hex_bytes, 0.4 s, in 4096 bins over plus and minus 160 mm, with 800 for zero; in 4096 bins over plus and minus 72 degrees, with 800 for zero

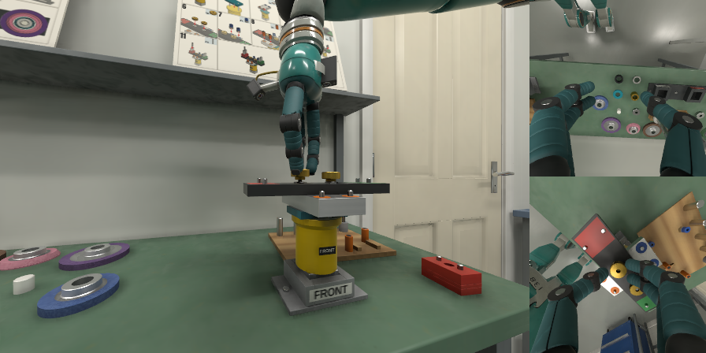R 49 -18 243, 0 100 0, 40 0 91, 24, tips 0 -21 144, 12 18 146, -12 20 146. L -268 -73 55, 1 100 1, -96 1 -27, 64, tips 0 41 145, 12 -40 147, -12 -40 147. Base. Head -18 0. Camera 160, 0 0 100, 100 0 0

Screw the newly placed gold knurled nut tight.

7ED80B8028078022FAC848007F180F80082B80F80080B80E8008008008008008007E2800800800800800800800800800800800800800800
